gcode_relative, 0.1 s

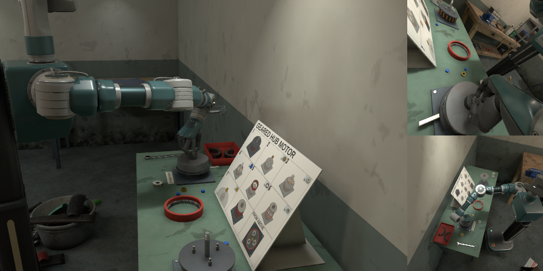R 538 -8 90, 0 0 -100, -90 -43 0, 5, tips 18 31 105, 18 60 106, 7 44 72, -10 40 63, -21 39 57. Base. Camera -41 -1104 585, 47 82 -32, 87 -50 1

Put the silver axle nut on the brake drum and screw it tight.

G91 G1 X0.4 Y-0.4 Z-0.7 A0.0 B0.0 C-9.5 S0.0
M100 (thumb) -0.2 1.3 0.0
M100 (index) 0.1 -1.3 -0.1
M100 (middle) 0.0 0.0 -0.9
M100 (ring) 0.0 -0.1 -1.0
